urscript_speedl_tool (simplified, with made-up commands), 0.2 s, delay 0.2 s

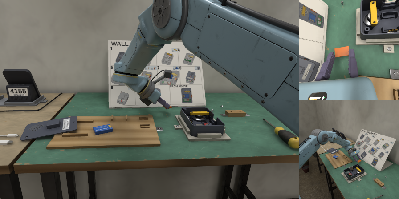R 69 246 685, 74 64 22, 28 1 -96, 37. Base. Camera 1091, 1 31 95, 100 -3 0

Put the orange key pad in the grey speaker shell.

speedl(in_tool([0.068, 0.034, 0.027, -0.10, -0.05, 1.64]), a=5)
rq_move(255)
set_base([0.000, 0.000, 0.00])
